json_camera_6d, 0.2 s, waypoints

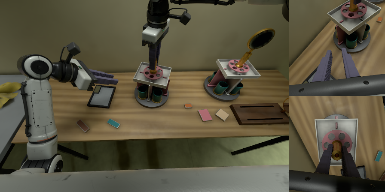R 42 -139 520, 0 58 81, -45 73 -52, 24. L -141 -74 523, 56 1 83, 64 63 -44, 26. Base. Camera 563, 0 -58 -81
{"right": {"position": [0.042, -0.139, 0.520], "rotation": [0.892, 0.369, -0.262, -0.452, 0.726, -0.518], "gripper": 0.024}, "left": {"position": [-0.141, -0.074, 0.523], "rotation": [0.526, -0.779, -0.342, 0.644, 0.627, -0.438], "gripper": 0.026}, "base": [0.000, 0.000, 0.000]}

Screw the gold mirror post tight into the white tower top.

{"right": {"position": [0.042, -0.139, 0.520], "rotation": [0.891, 0.371, -0.263, -0.455, 0.725, -0.517], "gripper": 0.035}, "left": {"position": [-0.141, -0.074, 0.524], "rotation": [0.526, -0.779, -0.342, 0.644, 0.627, -0.438], "gripper": 0.026}, "base": [0.000, 0.000, 0.000]}
